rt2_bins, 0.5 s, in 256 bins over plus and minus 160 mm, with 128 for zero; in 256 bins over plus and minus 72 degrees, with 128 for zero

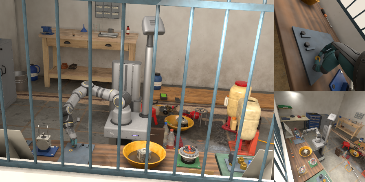R 386 -245 811, 0 0 -100, 84 54 0, 8, tips 14 24 91, 15 52 92, 5 37 55. Base. Camera 1966 224 1796, -93 -6 -35, -9 99 5

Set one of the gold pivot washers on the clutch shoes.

0 139 150 186 128 128 126 255 128 128 128 128 128 128 128 128 128 128 128 128
